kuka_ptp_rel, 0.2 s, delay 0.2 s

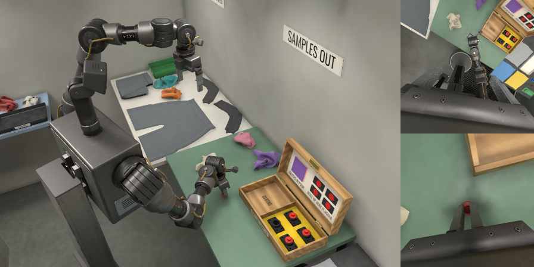R joints 23 -4 -30 74 5 -89 43, 549 -83 32, 17 -6 -98, -32 -95 1, 14. L joints 160 -14 -137 75 -26 81 -161, 456 -37 680, 0 0 -100, 0 -100 0, 110. Torso joints 926. Base. Camera -250 -1035 1376, 47 64 -61, 76 -64 -9

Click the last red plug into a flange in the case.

R: PTP_REL {A1 0.57, A2 0.15, A3 1.16, A4 3.78, A5 -0.32, A6 -4.34, A7 -1.08}
R: GRIP(0.0)
L: PTP_REL {A1 -0.07, A2 -0.04, A3 -0.07, A4 -0.11, A5 0.02, A6 0.05, A7 -0.03}
